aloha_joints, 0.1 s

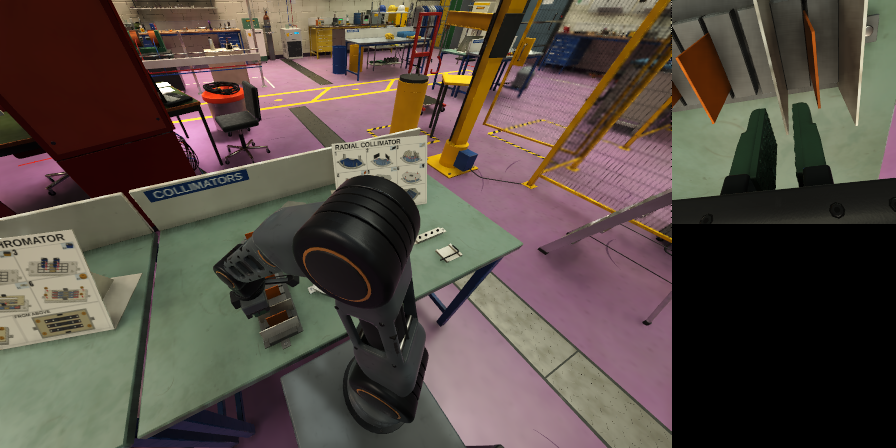R joints -34 9 129 0 42 126, 341 190 99, 1 0 -100, -100 2 -1, 16. Torso joints 494. Base. Camera 13 130 675, 63 -32 -71, -45 -89 0
[-0.598, 0.156, 2.247, -0.008, 0.731, 2.197, 0.17, 0.494, 0.000, 0.000, 0.000]

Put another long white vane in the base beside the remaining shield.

[-0.596, 0.155, 2.248, -0.005, 0.728, 2.192, 0.17, 0.494, 0.000, 0.000, 0.000]
